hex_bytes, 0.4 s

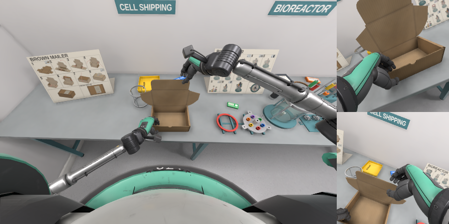R 69 328 413, -37 92 14, 1 -15 99, 28, tips 15 25 125, 21 68 126, 4 68 125, -12 69 122, -27 71 109. L -64 570 287, 33 92 22, -2 24 -97, 28, tips 15 -25 124, 21 -68 126, 4 -68 125, -11 -68 121, -31 -73 109. Base. Head 0 54. Camera 640, 0 82 57, 100 0 0

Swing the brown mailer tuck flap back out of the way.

7FB8639838248047F2DD480087680480078B80A7F97927F780078480180179C8018087CE8098147E57E3D927FF7A28097FE8828067FF86080183988F7F777F7BE818800800800800800
